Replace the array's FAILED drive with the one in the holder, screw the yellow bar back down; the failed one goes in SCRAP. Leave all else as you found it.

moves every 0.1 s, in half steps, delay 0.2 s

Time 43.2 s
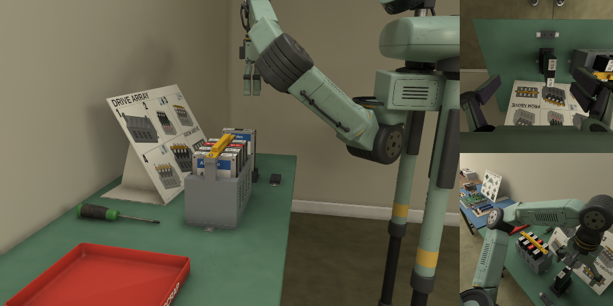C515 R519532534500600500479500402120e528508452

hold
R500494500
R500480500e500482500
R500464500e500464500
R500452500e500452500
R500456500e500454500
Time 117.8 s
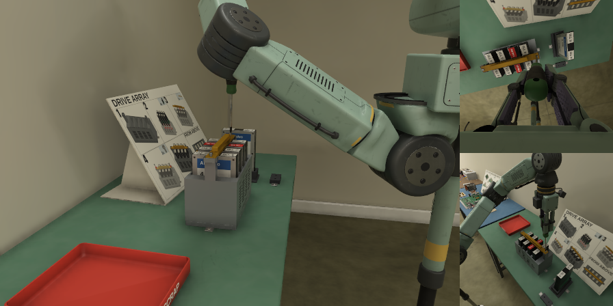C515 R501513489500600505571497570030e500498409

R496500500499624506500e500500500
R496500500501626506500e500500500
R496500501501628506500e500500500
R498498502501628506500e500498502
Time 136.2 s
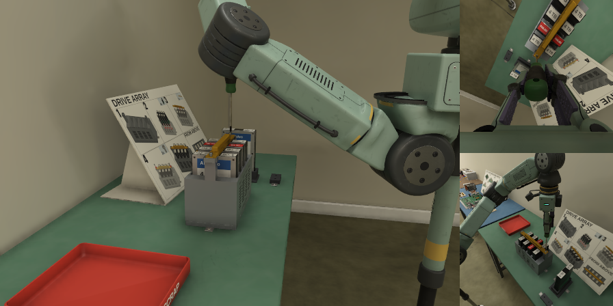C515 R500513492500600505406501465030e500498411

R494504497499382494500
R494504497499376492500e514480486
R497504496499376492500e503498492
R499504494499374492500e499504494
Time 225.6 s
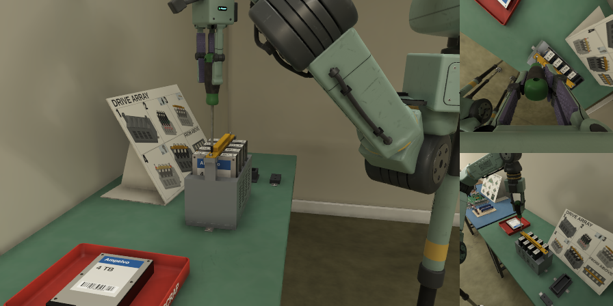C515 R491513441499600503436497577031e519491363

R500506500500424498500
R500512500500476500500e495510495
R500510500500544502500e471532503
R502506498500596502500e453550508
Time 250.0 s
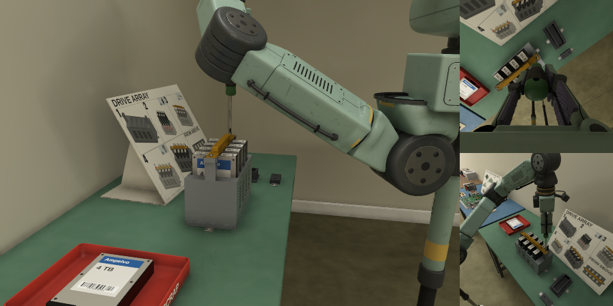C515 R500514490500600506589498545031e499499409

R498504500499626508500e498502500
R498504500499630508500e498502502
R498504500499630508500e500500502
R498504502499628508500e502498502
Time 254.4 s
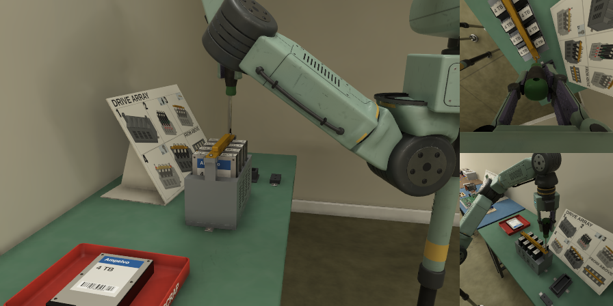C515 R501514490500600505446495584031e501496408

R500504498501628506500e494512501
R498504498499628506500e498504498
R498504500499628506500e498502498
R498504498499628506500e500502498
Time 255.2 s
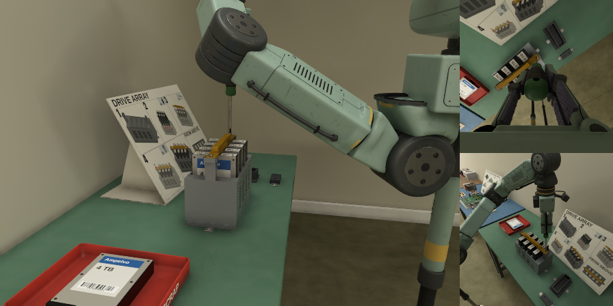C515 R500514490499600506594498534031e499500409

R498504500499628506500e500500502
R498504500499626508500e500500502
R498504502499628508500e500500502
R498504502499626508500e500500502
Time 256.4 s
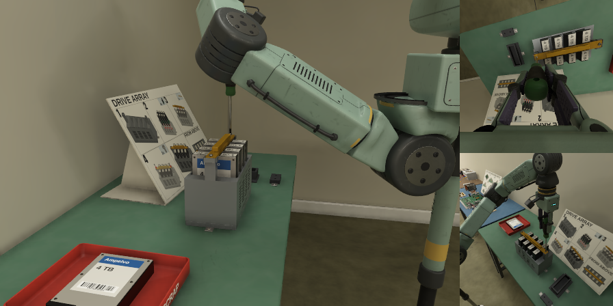C515 R500514490500600506440505420031e499500410

hold
hold
R500496500e504490497
R500490500500492500500e511482495
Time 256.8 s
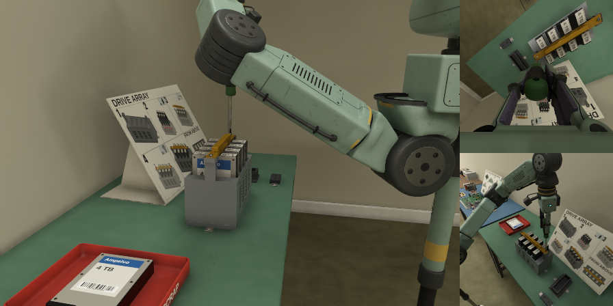C515 R500514490500600506430504429031e499500410

R500490500500450498500e518472488
R498494498501404494500e523464481
R498498498501378492500e523466481
R498498498501372492500e511482489
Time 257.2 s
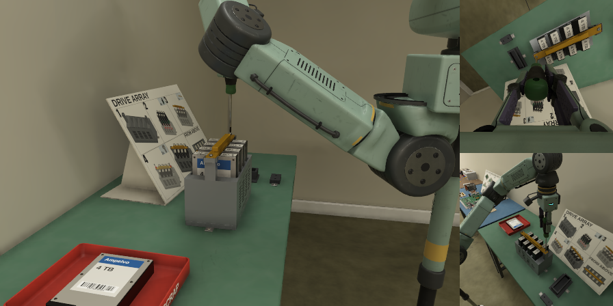C515 R500512490500600506468505406031e502495408

R500500498499374492500e502496496
R500500500499374492500e500498500
R500500500499376492500e500500500
R500498498501374494500e500500498
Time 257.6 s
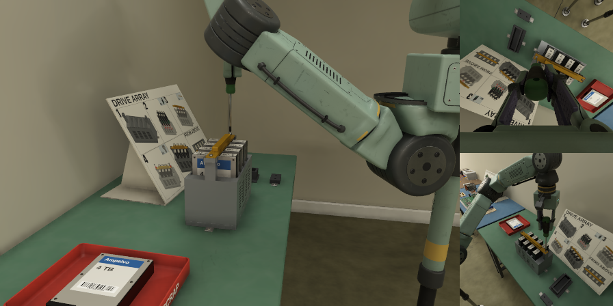C515 R500513490500600505544505410031e503493406

R500500498501372494500e500502498
R500500498499372492500e500500498
R502500500499372492500e500500500
R502498500499374492500e500500500
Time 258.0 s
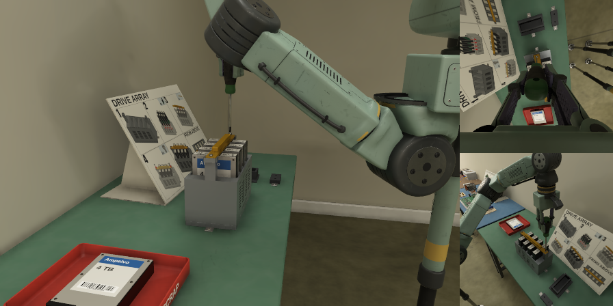C515 R500513490500600506598501478031e503493406

R502500500501376494500e500502500
R500500500501376494500e500500498
R502500500499374492500e500500500
R502498500499374492500e500500502
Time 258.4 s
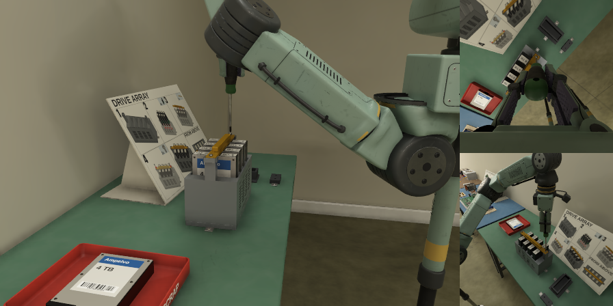C515 R500513490500600506578497562031e503493406

R502500500499374492500e500500502
R500500500501374494500e500500500
R500500502501374494500e500500500
R500498502499374492500e500500502
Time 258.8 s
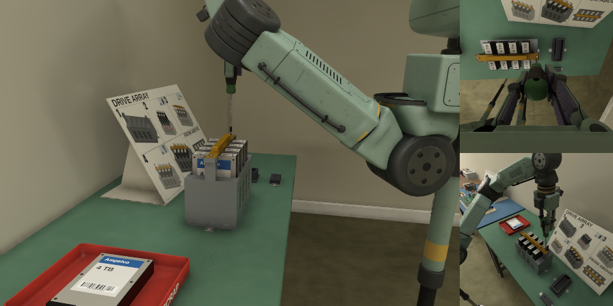C515 R501513490500600506501494600031e503493406

R502500502499374492500e500500504
R500502502499384494500e498504502
R500506500500422496500
R500510500500476498500
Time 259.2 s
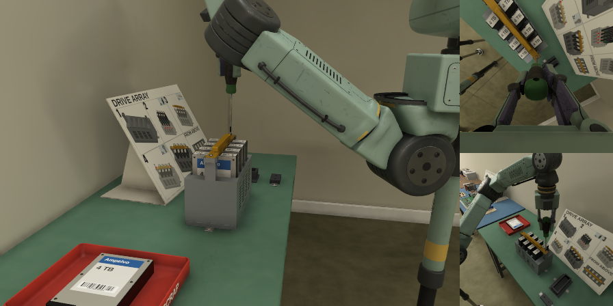C515 R501513490500600505419497559031e503493407

R500510498500544502500
R500506500499596506500e476538517
R500504498499622506500
R498504498499624506500e482528512
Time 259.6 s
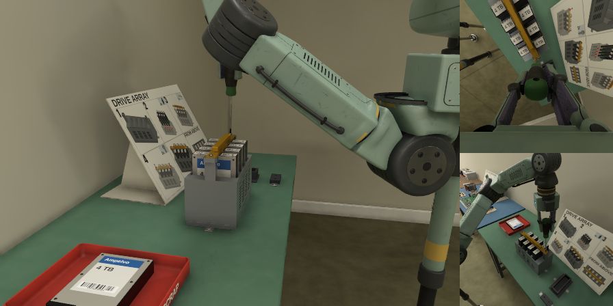C515 R501514490499600505447495585031e501496407

R500504498499626506500e494512501
R500504498499628506500e498504498
R498504500499628506500e498504500
R498504498499626506500e498502500
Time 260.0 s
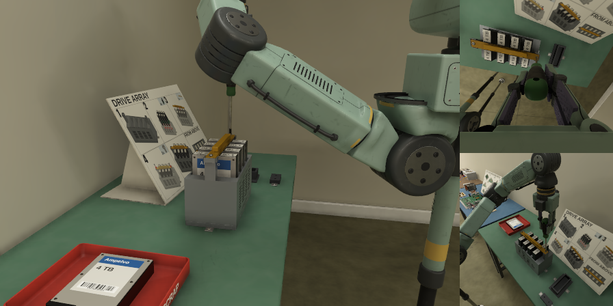C515 R501514490499600506532495595031e499500409

R498504498499630506500e498502500
R498504498499628506500e500500498
R498504500497628506500e500500500
R498504500497630506500e500502502
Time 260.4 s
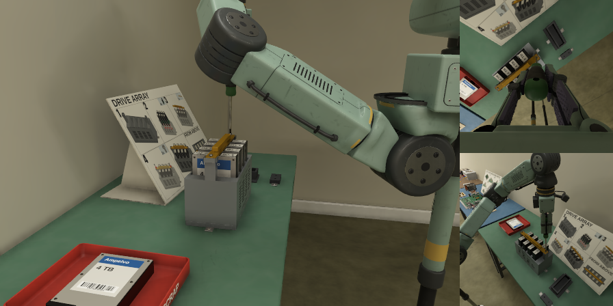C515 R500514490499600506589498545031e499500409

R498504500499628506500e500500502
R498504500499628506500e500502502
R498504500499628508500e500500502
R498504502499630508500e500500504
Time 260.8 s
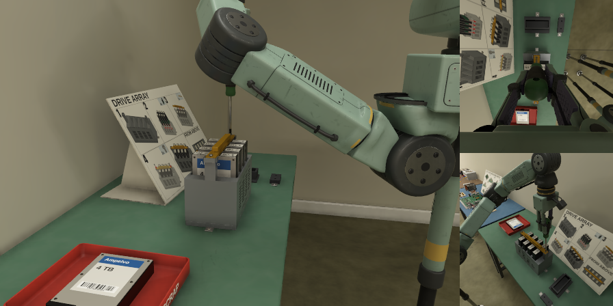C515 R500514490500600506585504448031e499500409

R498504502499626508500e500500504
R498504502499626508500e500500504
R500504502499628508500e500500502
R500504502499626508500e500500502
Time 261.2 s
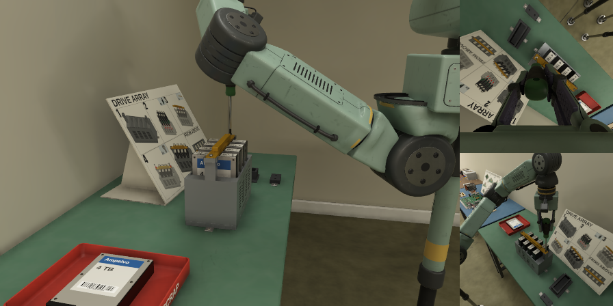C515 R500514490500600506514506401031e499500409

R500504502499630508500e500500500
R500504500499620508500e500502500
R500504500500578504500
R500504500500534502500
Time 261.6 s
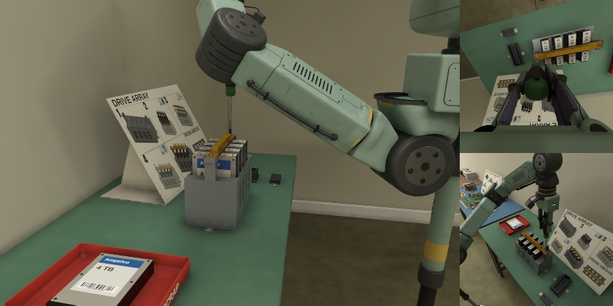C515 R500514491500600506441505419031e499500410

hold
hold
R500496500e505490495
R500490500500492500500e511482493
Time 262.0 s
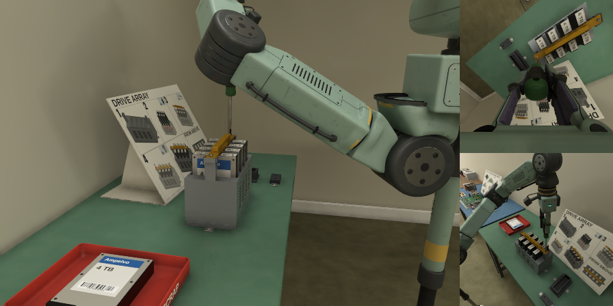C515 R500514490500600506430504428031e498500410

R500490500500450498500e518472488
R500494498501404494500e523464481
R498498498501378492500e521466480
R498498498501374492500e511482489
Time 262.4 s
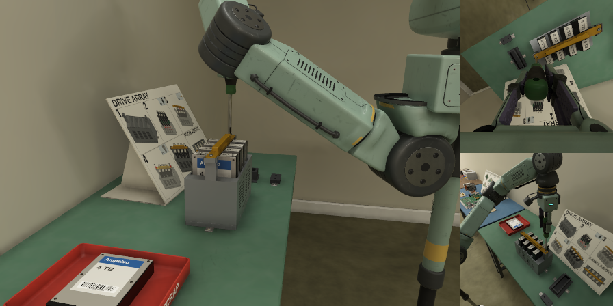C515 R500513490500600506468505405031e502495408

R498500500499374492500e504494497
R500500500499374492500e502498500
R500500498499376494500e500500500
R500500498501372494500e498502498
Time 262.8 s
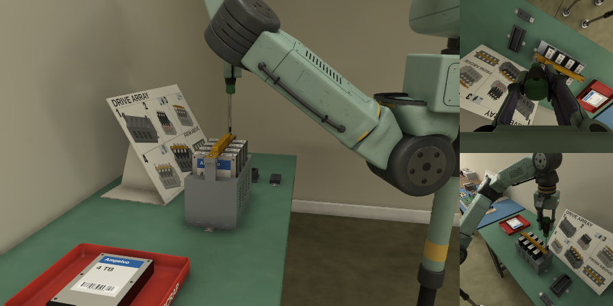C515 R500513490500600505553505415031e503493406

R500500498501372492500e498500498
R500500500501376492500e500500500
R502498500499376492500e500500502
R502498500499372492500e500500502
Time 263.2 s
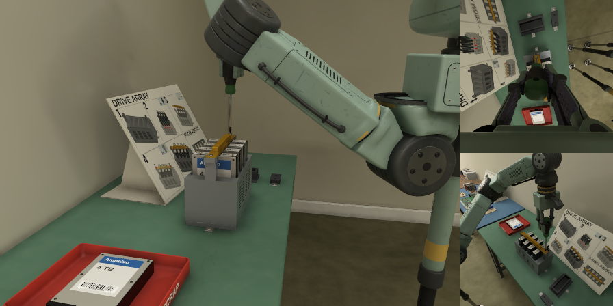C515 R500513490500600506599501489031e503493406

R502500500499374494500e500500500
R500500498499374494500e500500498
R500500500499374492500e500500500
R502500500501372492500e500500500
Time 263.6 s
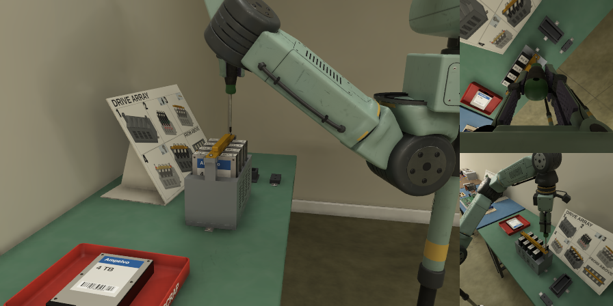C515 R500513490500600505579497561031e503493406

R502500500501376494500e500502500
R502498500499372494500e500500500
R500498500499374492500e500500502
R500500502499374492500e500500502
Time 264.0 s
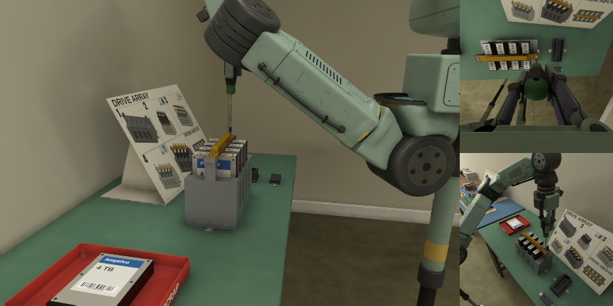C515 R501513490500600506501494600031e503493406

R500500502501374492500e500502500
R500500502501384494500e500500500
R500506500500424496500
R500512500500476498500
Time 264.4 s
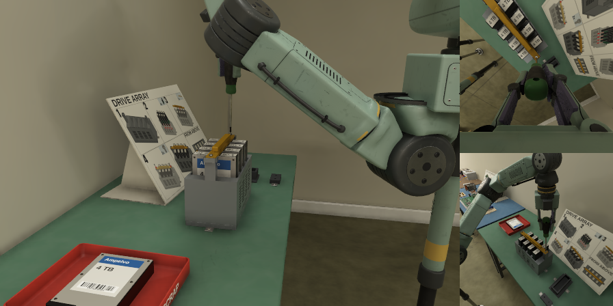C515 R501513490500600506424496565031e503493406

R500510500500544502500e483524508
R500506500499596506500e473540519
R500504500499622506500
R500504498501628506500e484526512
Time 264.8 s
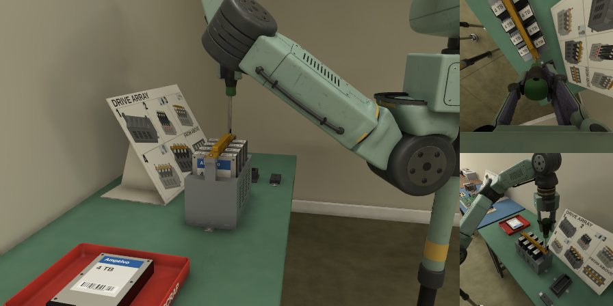C515 R501514490499600505446495584031e501496408

R498504498501628506500e494512501
R498504498501626506500e498504498
R498504500499628506500e498504500
R498504500499628506500e498502500
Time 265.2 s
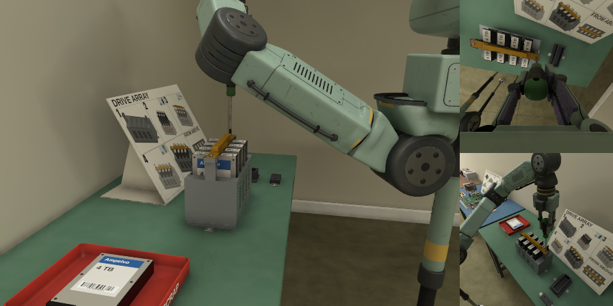C515 R501514490500600506522494597031e499500409

R500504498499628508500e498502500
R500504498499628506500e498502498
R498504500499626506500e500502500
R496504500499628506500e500500500
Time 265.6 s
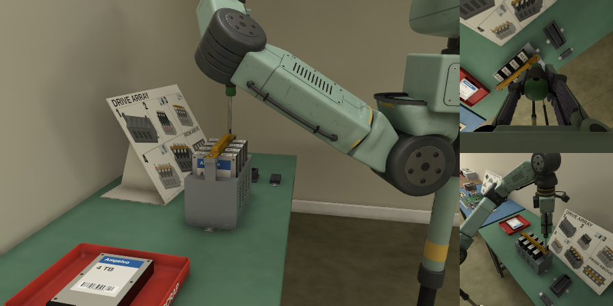C515 R500514490499600506594499534031e499500409

R498504500499626506500e500500500
R498504500499630508500e500500502
R498504500499630508500e500500502
R498504502499628508500e500500502
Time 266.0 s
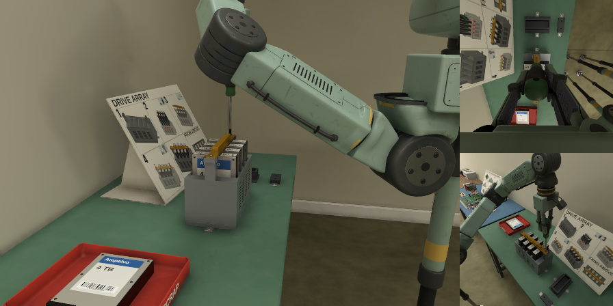C515 R500514490500600506585504448031e499500409

R498504502499626508500e500500502
R500504502499626508500e500500502
R500504502499628508500e500500502
R500504502499628508500e500500502
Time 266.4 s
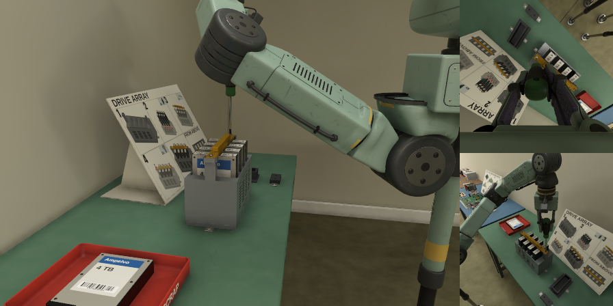C515 R500514490500600506524506403031e499500409

R500504500499626508500e500502500
R500504500499618506500e500502500
R500504500500578504500
R500504500500532502500
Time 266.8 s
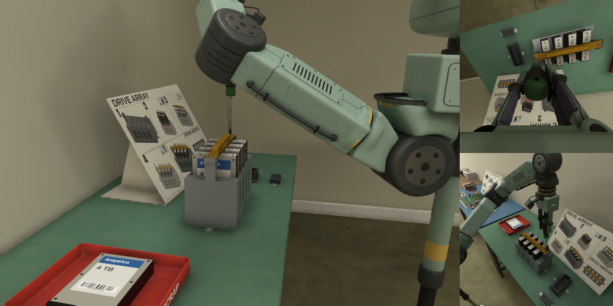C515 R500514490500600506440505420031e499500410

hold
hold
R500496500e504490499
R500490500500492500500e510482497
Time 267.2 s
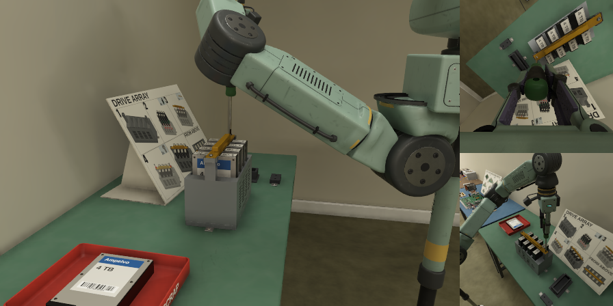C515 R500514490500600506430504429030e498500410

R500490500500450498500e517470490
R500494498499404494500e522464483
R498498498499378492500
R498500500501372492500e514480488
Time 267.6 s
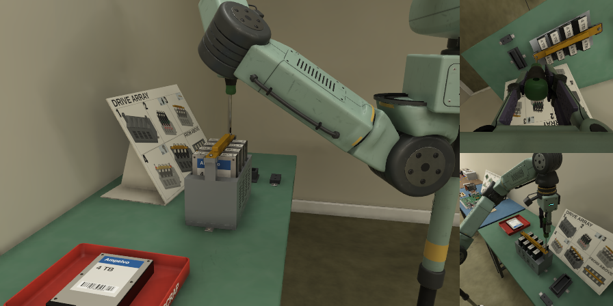C515 R500513490500600505456505410030e502495408

R498500500501372494500e503496494
R500500500501376492500e498502500
R500498498499376492500e500500500
R500498498499374492500e500500500
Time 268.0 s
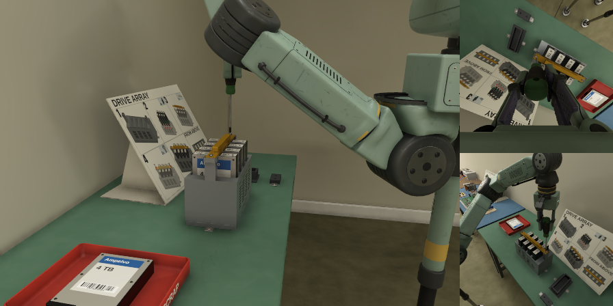C515 R500513490500600506543505410030e503493406

R500500498499372494500e500500500
R500500500501372494500e500500498
R500500500501376494500e500502498
R502498498501372492500e500500500
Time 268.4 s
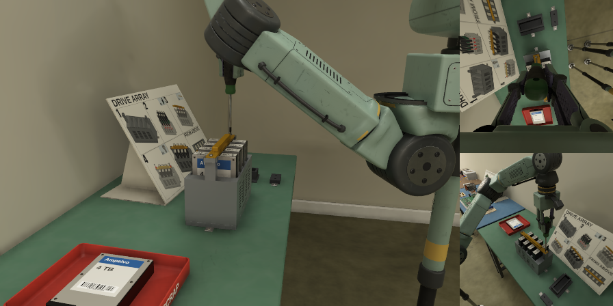C515 R500513490500600506599501489030e503493406

R502500498499374492500e500500500
R502500500499376492500e500500500
R502500500499374492500e500500502
R502500500501374494500e500500500
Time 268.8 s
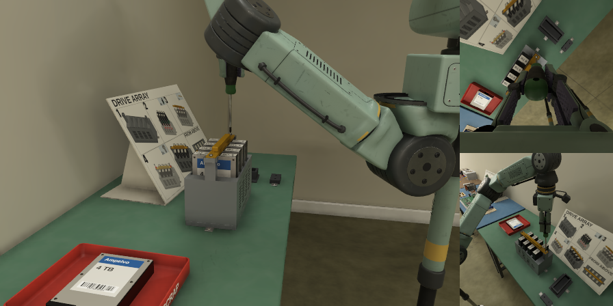C515 R500513490500600505579497561030e503493406

R500500500499372494500e500500500
R500500500499376492500e500500502
R500498502501372492500e500500502
R500500502501372492500e500500502
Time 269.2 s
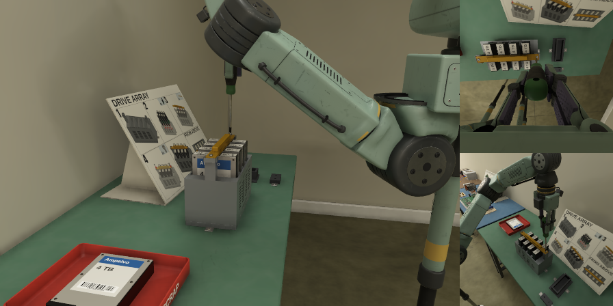C515 R501513490500600505502495600030e503493406

R502500502499372492500e500500502
R500500500499380492500e500500502
R500498500499422496500
R500498500500468498500
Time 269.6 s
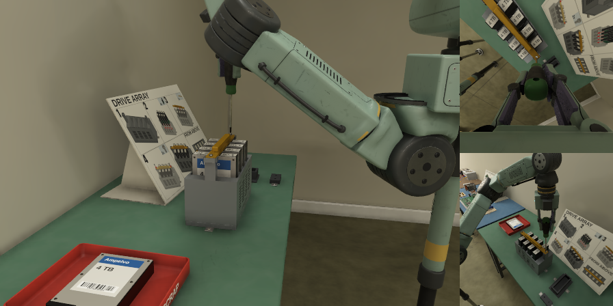C515 R501513490500600506424497565030e503493406

hold
hold
R500508500
R500514500500508502500e490514501
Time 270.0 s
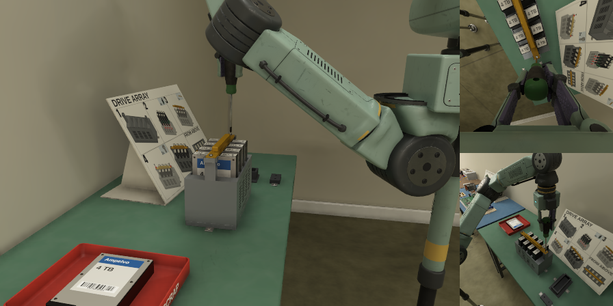C515 R501513490500600506416497554030e504492406

R498512500500546504500
R500504500500590504500
R498504500499614506500
R498504498501622506500e480530514
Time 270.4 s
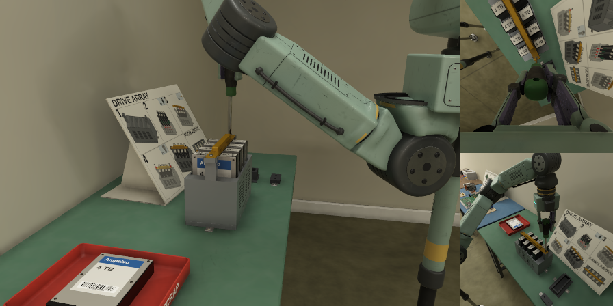C515 R501514490500600505444495583030e501496407

R498504498501622506500e489518505
R498504498499622506500e496506500
R498504500499622506500e500502500
R498504500499620506500e500502500
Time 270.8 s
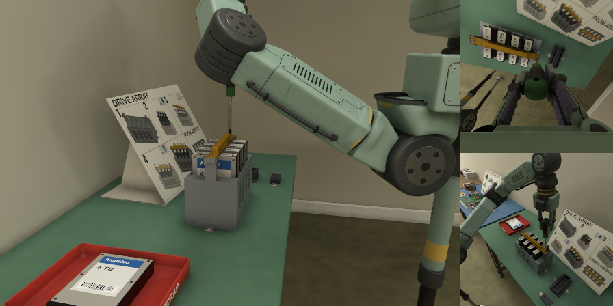C515 R500514490500600506526494596030e499500409

R498504500499622506500e500502500
R498504500499620508500e498500500
R498504500499622508500e498500500
R498504500499622506500e500502500
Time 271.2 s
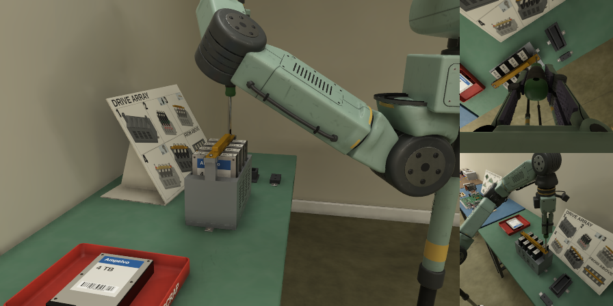C515 R500514490500600506584497554030e499500409

R498504500499622506500e500502500
R498504500499620506500e500500500
R498504500499620508500e500500500
R498502500499622508500e500500502
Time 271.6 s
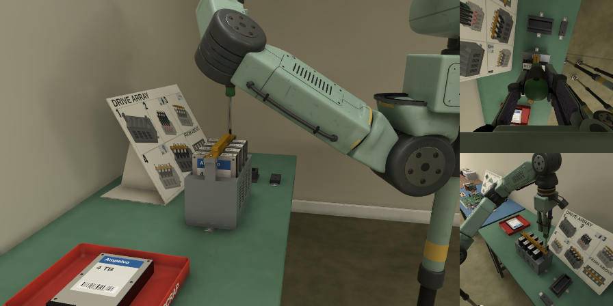C515 R500514490500600506592502462030e499500409

R498502502499620508500e500500502
R500502502499622508500e500500502
R500502502499620508500e500502500
R500502500499620508500e500500500
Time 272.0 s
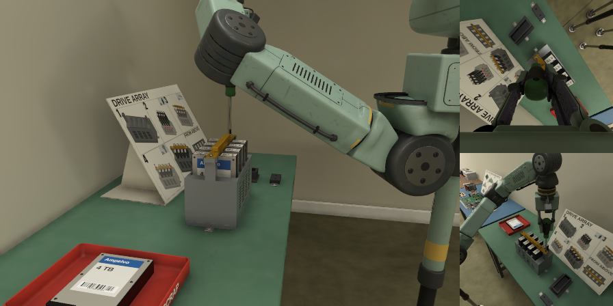C515 R500514490500600506542505409030e498500409

R500502500499620508500e500500498
R500502500501620508500e500500498
R500502500499620508500e500502500
R500502502499622508500e500500500
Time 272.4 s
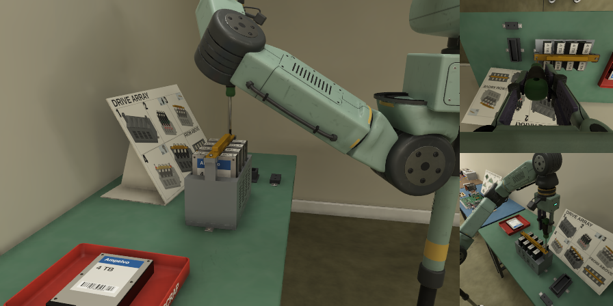C515 R500514490500600506459506409030e498500409

R500502500499622508500e500500500
R500502500501616508500e500498498
R500502500499576506500
R500500500500500500500e500500500
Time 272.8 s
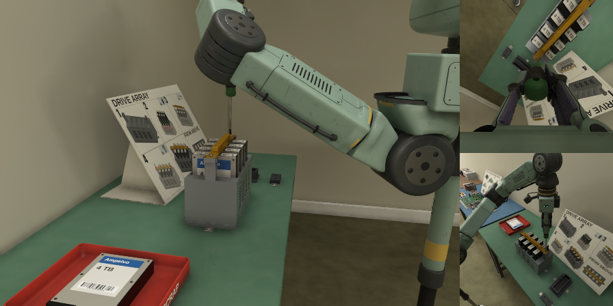C515 R500514490500600506405502469030e498500409

hold
hold
hold
hold
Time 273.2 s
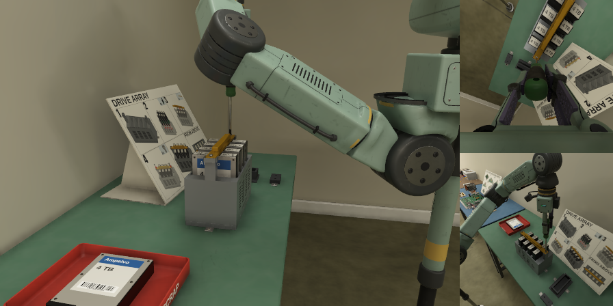C515 R500514490500600506405502469030e498500409

hold
R500494500
R500490502500496500500e508486501
R502490502498480500500e512480497
R498494500498464500500e513480494
R485494490500462498500
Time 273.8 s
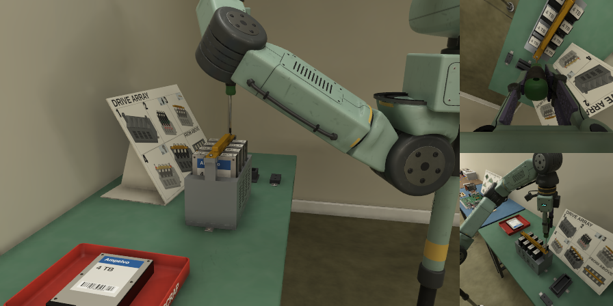C515 R500513491500600505408502461030e500498410

R464492477498466498500
R442488465496460498500
R425488453494448497500e514480469
R413496437494436499500e513482457
